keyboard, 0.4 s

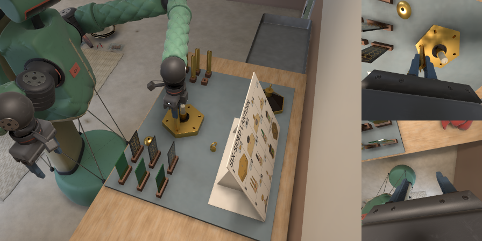R -393 644 422, 0 100 0, -30 0 -96, 72. L -44 776 719, 0 100 0, 35 0 94, 13. Base. Camera 918, -3 75 66, 100 3 0

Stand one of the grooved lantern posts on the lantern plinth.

L> f5 z17
